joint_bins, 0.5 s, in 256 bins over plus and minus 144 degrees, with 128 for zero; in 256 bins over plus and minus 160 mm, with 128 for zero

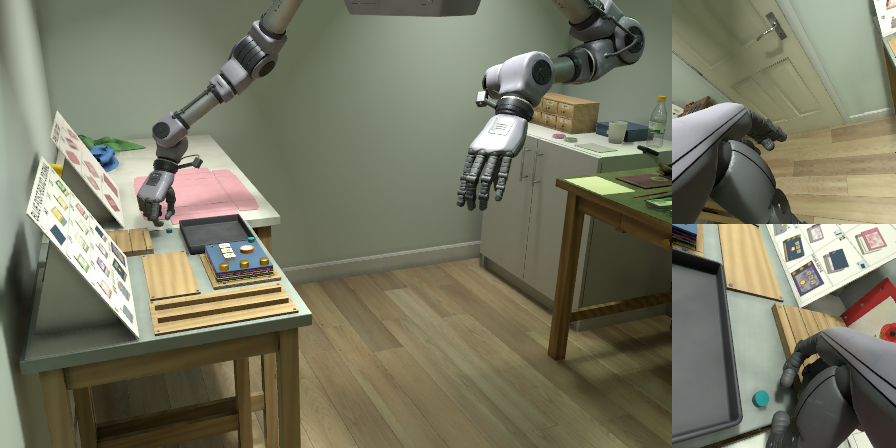R joints -10 42 54 92 -38 -75, 262 -587 17, -8 -4 -100, 95 31 -9, 13, tips 15 27 108, 23 66 109, 5 44 74, -11 40 66, -27 37 60. L joints -55 26 143 -1 -51 26, 217 314 266, 0 0 -100, -100 0 0, 96, tips 15 12 123, 26 -105 124, 5 -106 125, -16 -106 122, -40 -102 103. Torso joints 784. Base. Camera 1218 812 595, -72 -60 -33, -64 77 0

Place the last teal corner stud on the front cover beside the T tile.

128 127 128 127 129 128 34 128 128 128 128 128 128 128 128 128 128 128 128 128 128 128 128 128 128 128 128 128 255 128 128 128 128 128 128 128 128 128 128 128 128 128 128 128 128 128 128 128
